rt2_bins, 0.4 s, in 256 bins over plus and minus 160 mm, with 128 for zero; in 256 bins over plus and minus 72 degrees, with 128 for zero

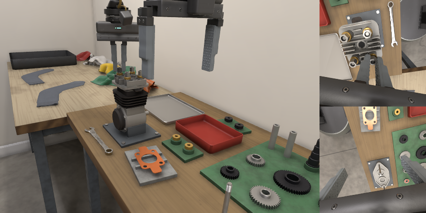R 442 -298 267, 0 0 -100, 100 6 0, 110. L 454 20 203, 0 1 -100, -94 34 0, 12. Base. Camera 235 -590 339, 47 80 -37, 87 -49 3

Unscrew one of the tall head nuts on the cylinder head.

0 128 128 128 128 128 128 0 128 128 128 128 128 217 255 128 128 128
